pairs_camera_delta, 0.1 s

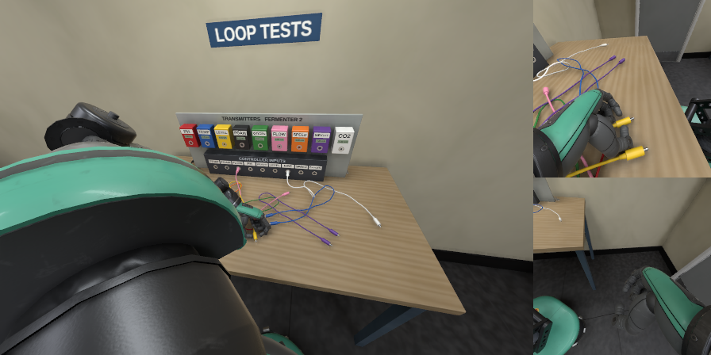R 535 419 44, -36 60 71, 66 -37 65, 12, tips 17 28 106, 18 66 108, 6 43 74, -10 40 66, -21 39 60. L -35 214 629, 14 98 15, -98 16 -9, 10, tips 18 -29 106, 18 -64 108, 7 -44 74, -10 -40 66, -21 -39 60. Base. Head 52 37. Camera 560, -6 -77 -64

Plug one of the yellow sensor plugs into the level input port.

R: position x=+0 y=+0 z=+0 grip=+1 thumb thumb_x=+0 thumb_y=+0 thumb_z=+0 index index_x=+0 index_y=+0 index_z=+0 middle middle_x=+0 middle_y=+0 middle_z=+0 ring ring_x=+0 ring_y=+0 ring_z=+0 little little_x=+1 little_y=-1 little_z=+0 | L: position x=-1 y=+2 z=+1 rotation rx=+0.0 ry=-0.1 rz=+0.1 grip=-1 thumb thumb_x=+0 thumb_y=+0 thumb_z=+0 index index_x=+0 index_y=+1 index_z=+0 middle middle_x=+0 middle_y=+0 middle_z=+0 ring ring_x=+0 ring_y=+0 ring_z=+0 little little_x=+0 little_y=+0 little_z=+0 | base forward=+0 left=+0 turn_left=+0.0
